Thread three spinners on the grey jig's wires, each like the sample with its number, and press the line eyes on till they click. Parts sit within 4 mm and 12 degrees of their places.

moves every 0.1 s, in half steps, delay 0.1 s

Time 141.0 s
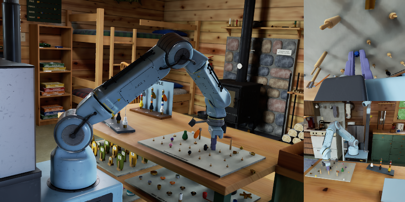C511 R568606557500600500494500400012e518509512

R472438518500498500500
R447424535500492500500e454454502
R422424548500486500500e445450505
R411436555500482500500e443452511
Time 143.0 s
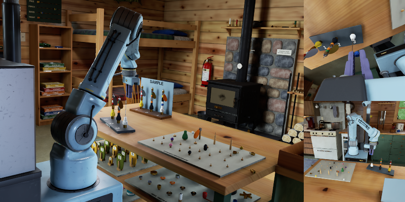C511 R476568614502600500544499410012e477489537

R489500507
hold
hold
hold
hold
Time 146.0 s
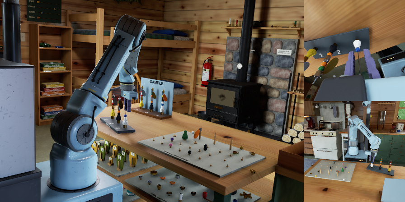C511 R477585617502600501544500410021e480496545

R599492508500492500500e545520493
R602500501499488502500
R606508494499486502500
R609512489500486500500
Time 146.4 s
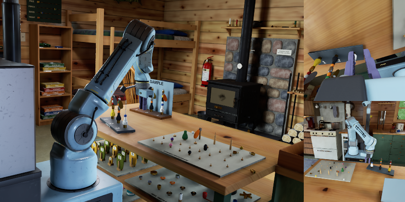C511 R496583619501600500550500413021e490500544

R608518486502486501500
R605522484500486500500
R603526483500488500500
R602528484500488500500
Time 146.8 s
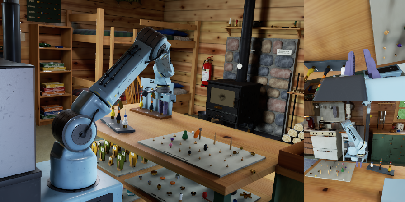C511 R520586616501600500559500419021e500506542

R602532482499488502500e554550494
R594536482499488502500
R583538484
R564534489
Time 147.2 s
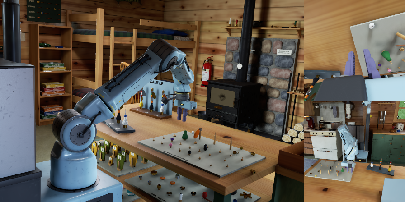C511 R542593612499600500566500425021e511517541

R542528494
R524520496
R510510499
hold
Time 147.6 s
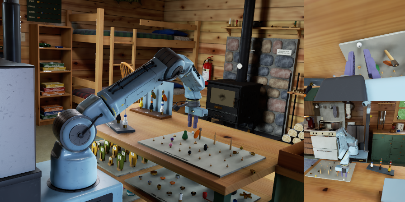C511 R552599610500600500567500425021e516523542

hold
hold
R499506497
R500514493
R502522494
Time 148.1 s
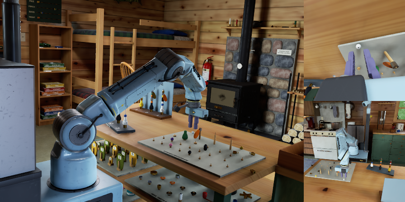C511 R553600610500600500566500425021e516524542

R501526498
R500522500
R500512500
R501506498
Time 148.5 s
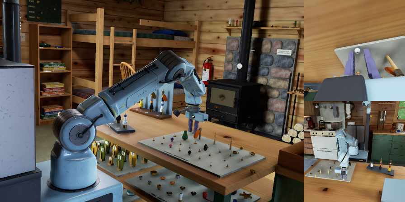C511 R553605609500600500566500425021e517525542

hold
R500500500
R500500500500498500489
hold
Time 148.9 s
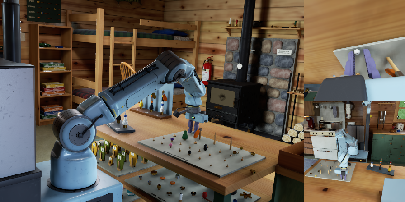C511 R553606609500600500566500425021e518526542

hold
hold
hold
R500500500500500500497
